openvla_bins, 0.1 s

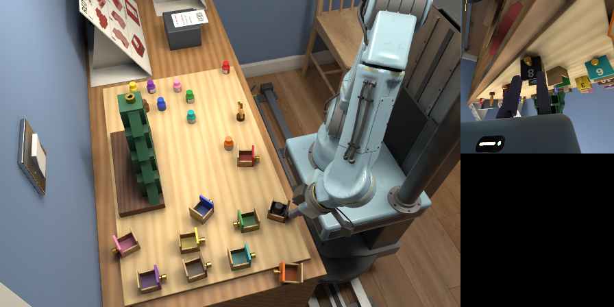R 147 134 920, -41 41 81, -37 74 -56, 26. Camera 1678, 0 -61 -79

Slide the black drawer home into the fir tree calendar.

128 129 128 128 127 130 91
